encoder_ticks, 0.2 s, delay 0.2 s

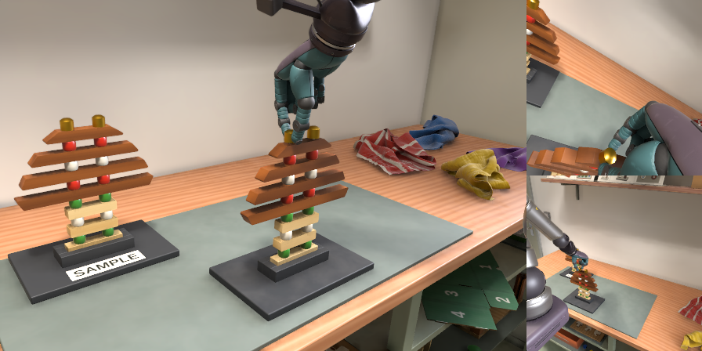R joints -66 30 -51 126 3 5 38, 468 107 245, 0 1 -100, 96 -26 -1, 8, tips 17 32 124, 15 64 125, 7 45 71, -10 41 63, -22 41 57. Torso joints 852. Base. Camera 29 537 394, 71 -62 -33, -64 -77 4
1295,2390,1468,3478,2079,2100,2482,8,17,32,124,15,64,125,7,45,71,-10,41,63,-22,41,57,852,0,0,2048

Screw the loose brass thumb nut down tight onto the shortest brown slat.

1295,2390,1468,3478,2079,2101,2482,5,1,35,124,29,61,125,7,45,70,-10,41,63,-21,41,57,852,0,0,2048
